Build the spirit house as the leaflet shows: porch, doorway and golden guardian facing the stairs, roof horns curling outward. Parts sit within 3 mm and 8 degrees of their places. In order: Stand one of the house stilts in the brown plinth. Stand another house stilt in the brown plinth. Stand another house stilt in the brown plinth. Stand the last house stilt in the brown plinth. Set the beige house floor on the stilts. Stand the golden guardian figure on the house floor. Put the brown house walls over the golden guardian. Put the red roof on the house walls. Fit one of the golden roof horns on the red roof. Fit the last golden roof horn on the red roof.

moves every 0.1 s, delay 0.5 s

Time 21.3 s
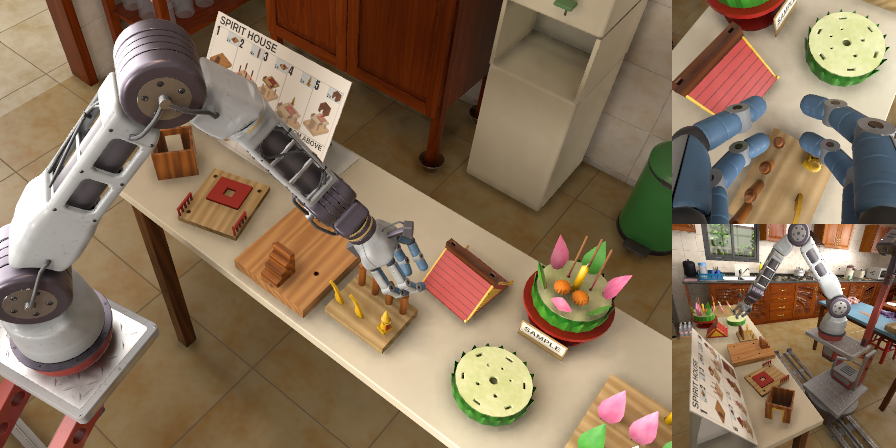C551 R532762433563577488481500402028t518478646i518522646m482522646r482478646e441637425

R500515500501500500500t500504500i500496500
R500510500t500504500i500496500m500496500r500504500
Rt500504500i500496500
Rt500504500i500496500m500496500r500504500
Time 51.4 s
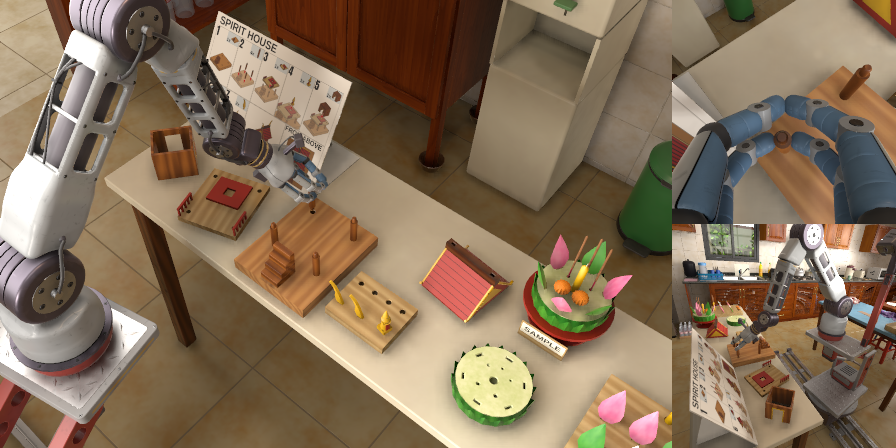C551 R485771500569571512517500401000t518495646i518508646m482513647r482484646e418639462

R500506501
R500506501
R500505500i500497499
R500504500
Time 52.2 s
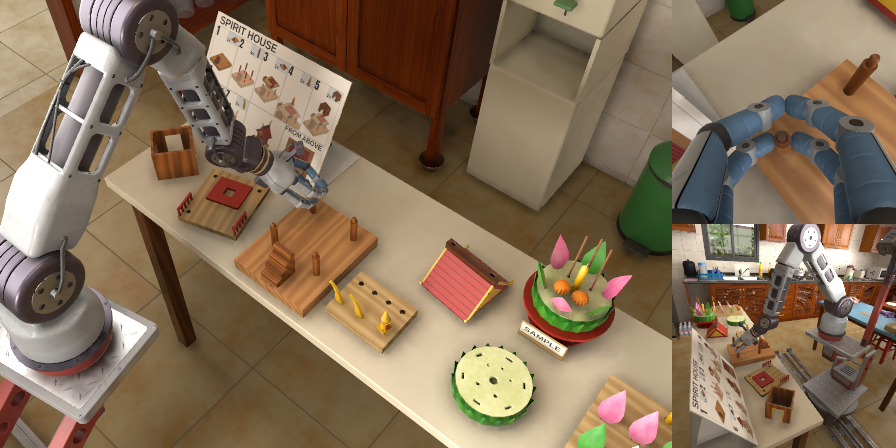C551 R485776500569571513517501401000t518495646i518508646m482513647r482485646e421643465

Rt500498499i500500499m500498499r500503499
Rt500490500i500507500m500503500r500499500
Rt500486500i500512500m500507500r500496500
Ri500511501m500507500r500495500
R500499500
R500496500m500502500r500498500
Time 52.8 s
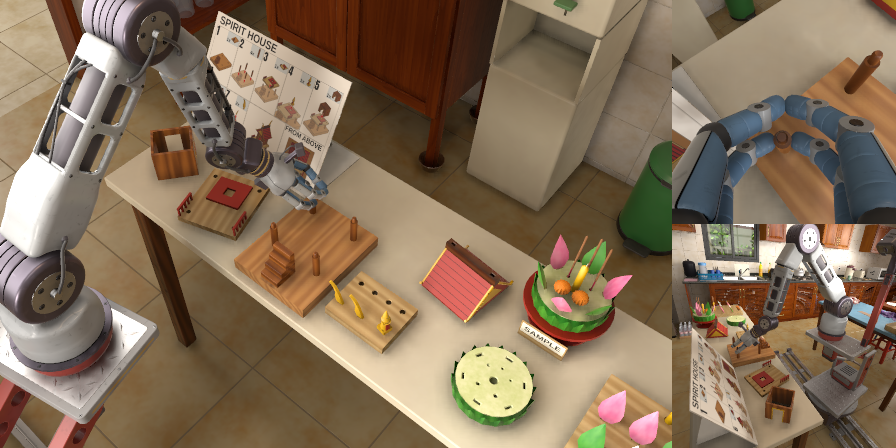C551 R485776500569571513517501401000t518495646i518508646m482513646r482485646e421643465

R500493500
R498489500501499501500
R494487501501497502500t500497500i500503500m500502500r500498500
R489488503501493505500t500494500i500506500m500506500r500495500
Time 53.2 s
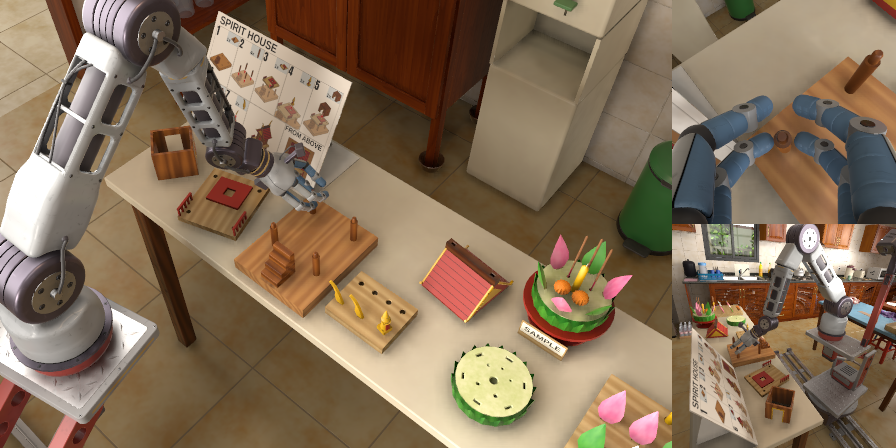C551 R485776500569571513517501401019t518482646i518517646m482518646r482482646e421643465

R483491505502490507500t500491500i500509500m500509500r500491500
R477495505502488510500t500490500i500511500m500511500r500489500
R474500506501486511500t500489500i500512500m500511500r500488500
R473503505500486512500t500489500i500512500m500512500r500488500
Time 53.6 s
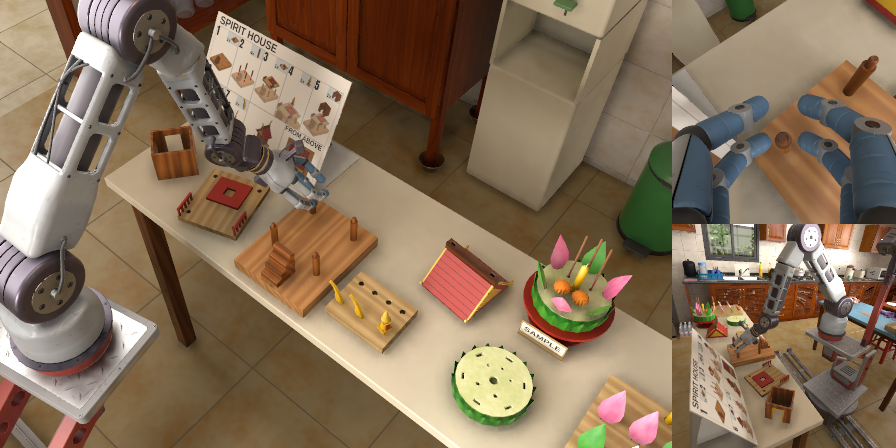C551 R484773500568572514518502402023t518480646i518520647m482520647r482480646e419639462

R472504506498486512500t500489500i500512500m500512500r500488500
R472505506496485511500t500489500i500512500m500512500r500488500
R473506506494485510500t500489500i500512500m500512500r500488500
R474506506493485509500t500489500i500512500m500512500r500489500
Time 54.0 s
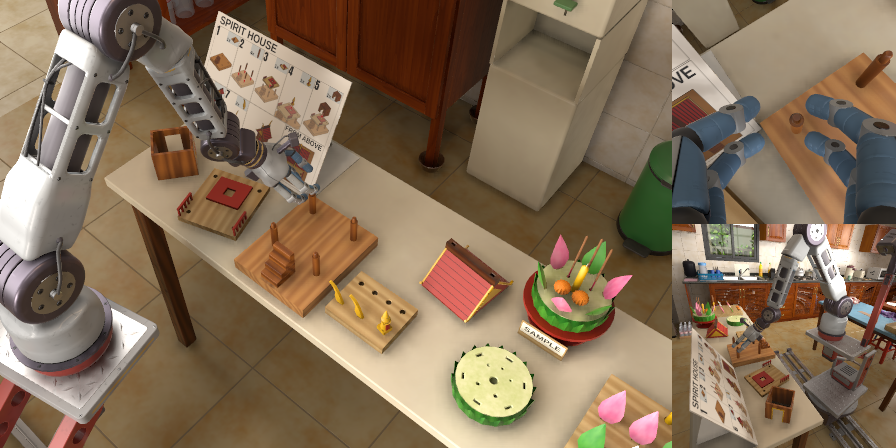C551 R477770502559577524530506405041t518471646i518528647m482528647r482472646e416635457

R474507507492486509500t500491500i500509500m500509500r500491500
R475509507492486508500
R475509508492485508500
R474510508492485508500
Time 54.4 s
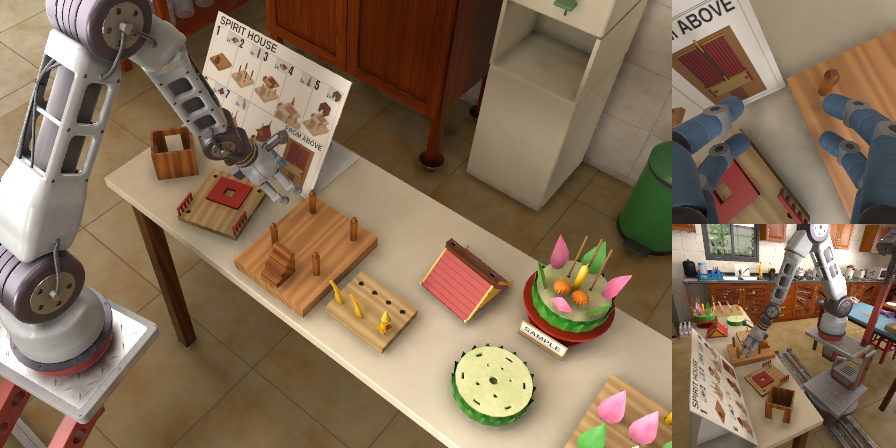C551 R463772505537587532550510414072t518456646i518544647m482544647r482456647e414632453

R475511508492485508500
R476512507491485507500
R477511507490485505500
R479512507489486504500
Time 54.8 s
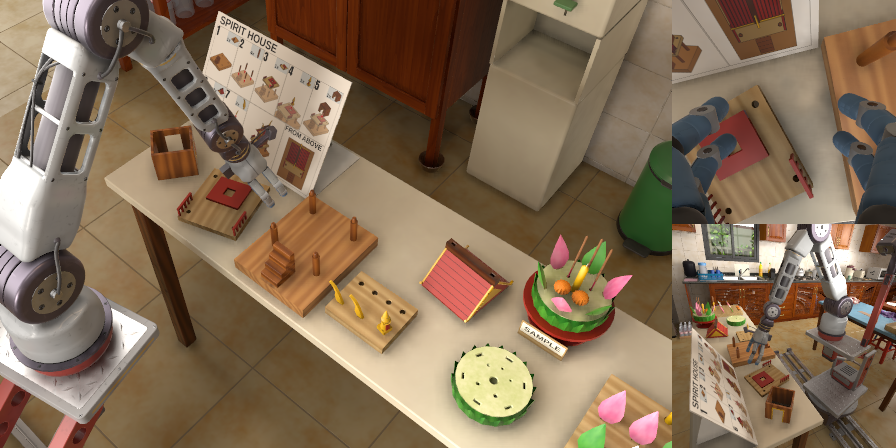C551 R452776507519594527566508425093t518445646i518554647m482554647r482446647e413633456

R480513506489487503500
R484514505491489501500
R488514504493491500500
R493512502496494500500
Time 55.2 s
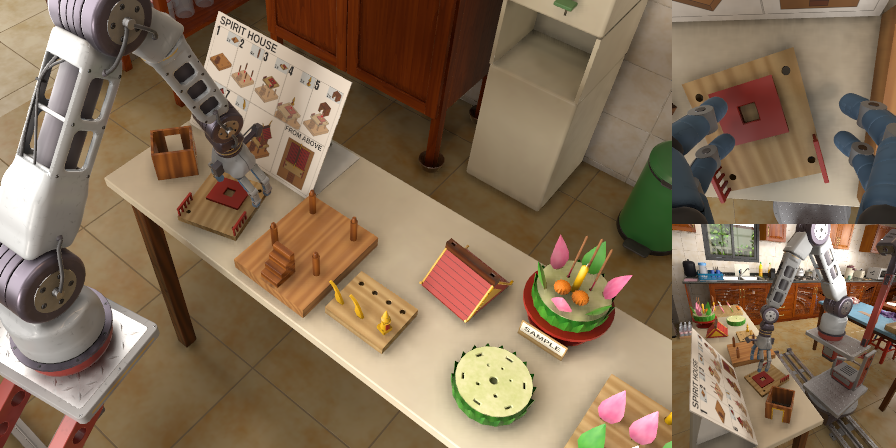C551 R441781510504598517581507441093t518445646i518554647m482554647r482445647e412636462

R496508501498497500500
R498504500
hold
hold
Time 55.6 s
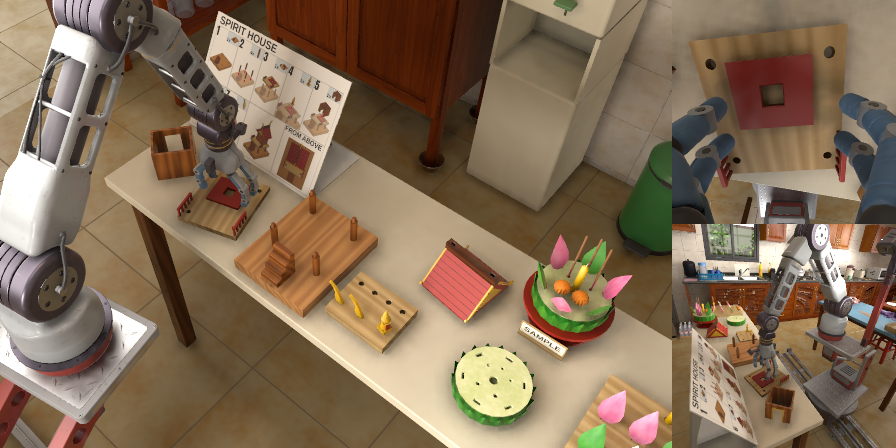C551 R433785512499600504589502455093t518445646i518554647m482554647r482445647e411640468

Ri500501500m500501500r500499500
Rt500492499i500508499m500508499r500492499
Rt500479496i500524495m500524495r500476495
Rt500464488i500538488m500538488r500462488
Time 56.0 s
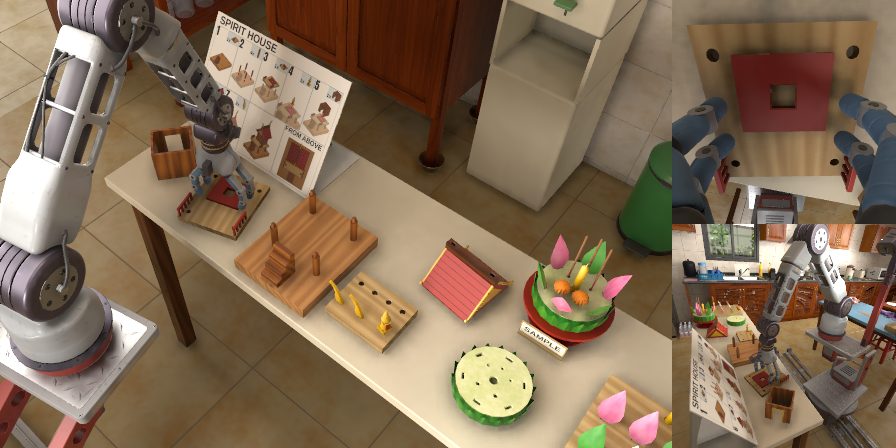C551 R431789513499600500592500460093t518445646i518554647m482554647r482445647e411643472

Rt500463483i500539483m500539483r500462483
Rt500475485r500474485
Ri500512491m500512491r500488491
hold
Rr500497498
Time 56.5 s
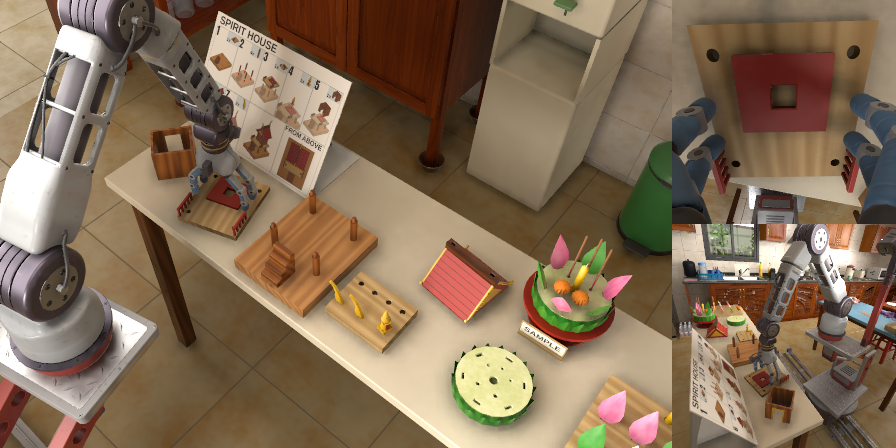C551 R431789513499600500592500460123t518431644i518569645m482569645r482431645e411643472

Rt500502501i500499501m500498501r500502501
R500502500t500505504i500495503m500495503r500506503
R500505500i500494504m500494504r500506504
R500510500t500505504m500495503r500504502
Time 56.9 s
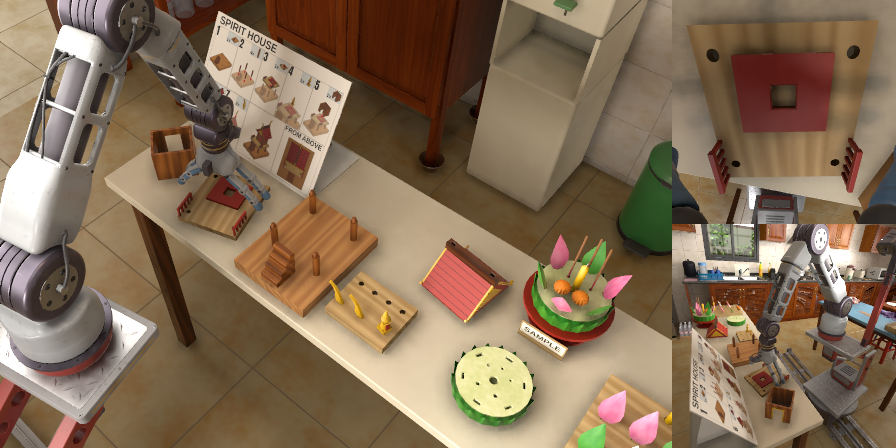C551 R431789513499600500592500460126t518399628i518601629m482601629r482401631e411643472

R500513500t500506505i500495503m500495503r500504502
R500515500i500495502m500496502r500505503
R500514499t500505504i500496502m500496503r500504503
R500511499t500501500i500500499m500500499r500501500
R500507500t500505503i500493504m500492504r500508504
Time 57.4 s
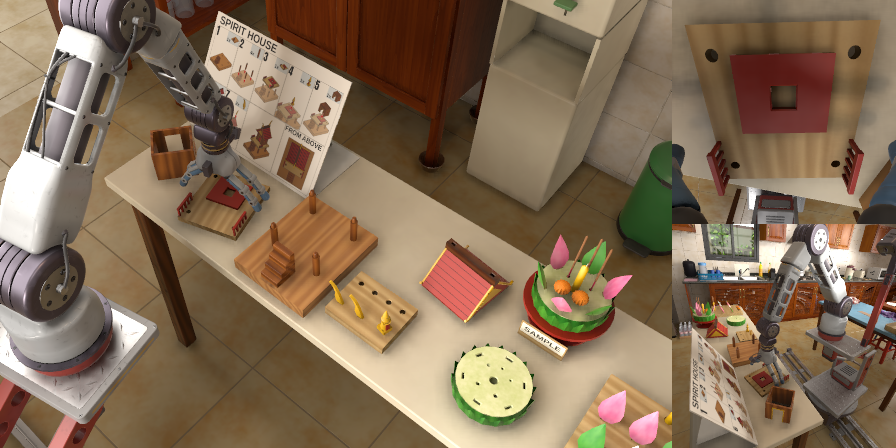C551 R431791513499600500592500460126t518403631i518596632m482595633r482405633e411645473

Rt500501501i500499501m500498501r500501501
Ri500496502m500497502r500502501
Rt500508504i500487507m500487507r500512506
Rt500502502i500499501m500500501r500500501
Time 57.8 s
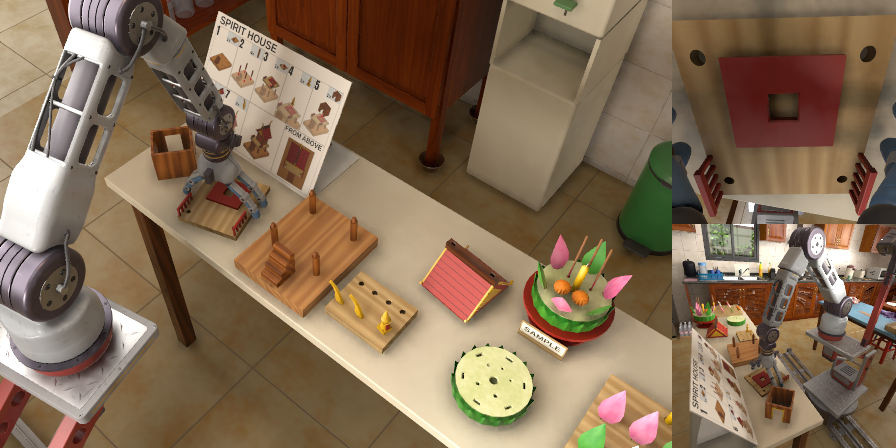C551 R431797512499600500592500460126t518409636i518591635m482591636r482410636e413648476

Rt500503503i500500502m500499502
Rt500501501i500506497m500505497r500495497
Rt500504503m500503498r500497498
Rt500505503
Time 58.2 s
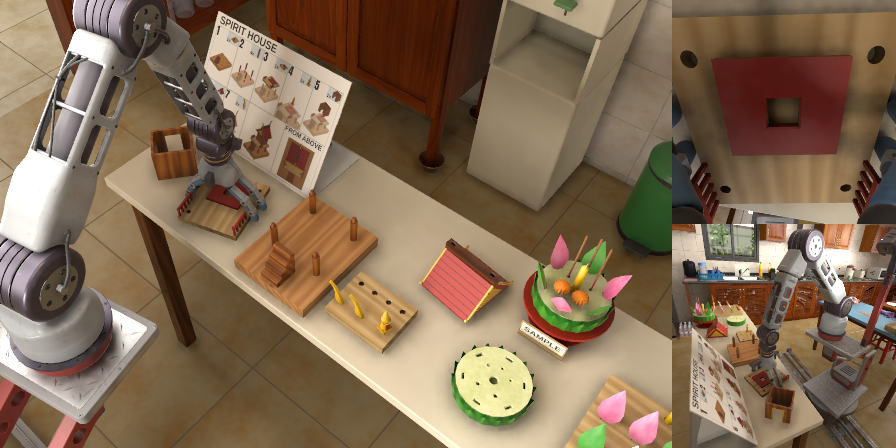C551 R431798512499600500592500460126t518411637i518589637m482587637r482413638e413649477

Rt500506503i500488506m500489506r500511506
Rt500517506i500470512m500471511r500528511
Rt500528507i500454512m500454511r500544511
Rt500530508i500456510m500455510r500543509
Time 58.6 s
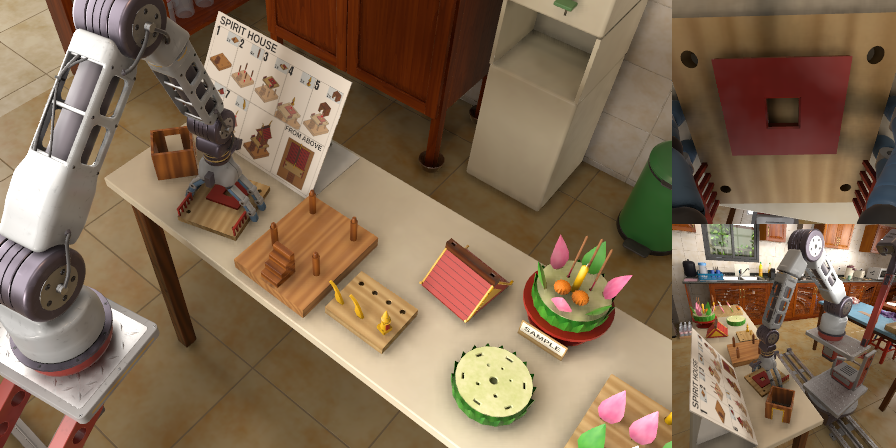C551 R431798512499600500592500460126t518415640i518587639m482586640r482413638e413649477

hold
hold
hold
R500498499
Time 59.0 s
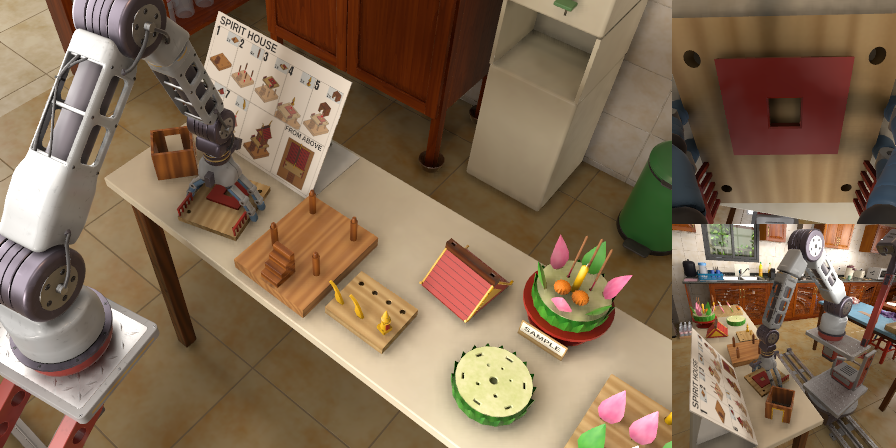C551 R431798512499600500592500460126t518419642i518583641m482583641r482418641e413649477

R500494499
R503484498500501500500
R508474496500502500500
R514465492500502500500
R520460488500503501500
R526458484500504500500t500530507i500458509
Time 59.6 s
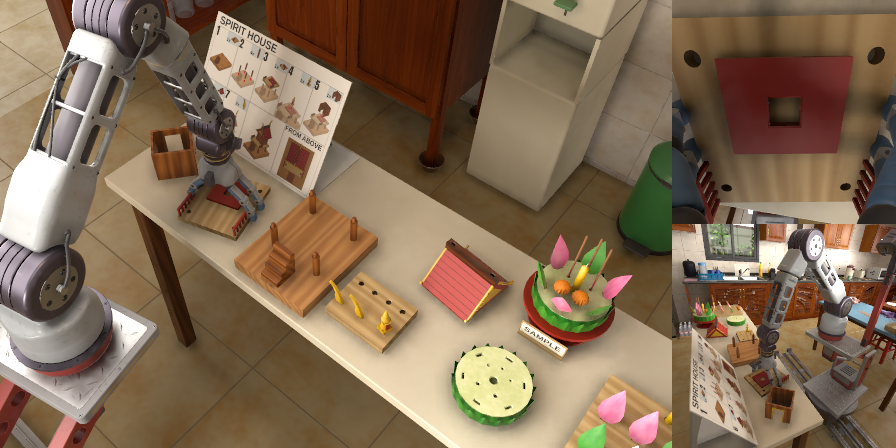C551 R431797512499600500592500460126t518420642i518583641m482582641r482419641e413648476

R529459482499505500500
R532461480499505500500
R535464479500505500500
R537469477500506500500
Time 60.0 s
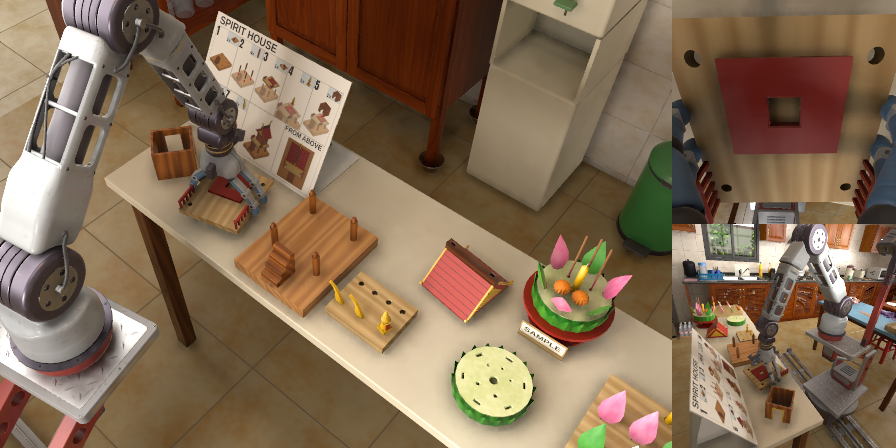C551 R436786510499600500591501458126t518420642i518583641m482582641r482419641e412639466

R540475476499506500500
R543484474499506500500t500530508i500459510
R544493473500507499500
R543503473500507499500
